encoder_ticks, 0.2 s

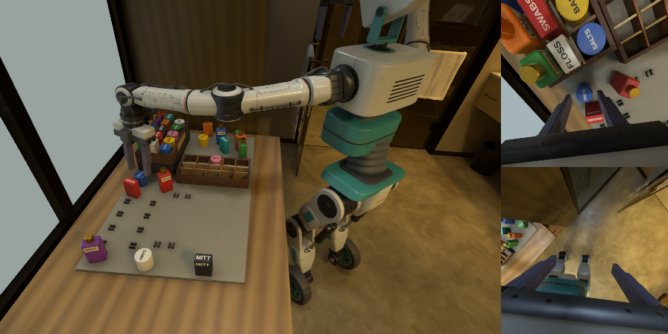R joints 152 20 -113 86 -34 99 -122, 362 -87 442, 0 0 -100, 0 -100 0, 128. L joints 69 80 -71 41 83 -85 -97, 322 774 79, -6 9 -99, -85 -53 0, 59. Torso joints 355. Base. Camera -470 880 664, 64 -47 -61, -55 -83 6
3778,2276,760,3024,1664,3172,658,128,2829,2961,1235,2516,2998,1084,943,59,355,0,0,2048

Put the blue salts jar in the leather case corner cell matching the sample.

3778,2276,760,3024,1664,3172,658,128,2804,2953,1232,2505,3014,1108,940,59,355,0,0,2048
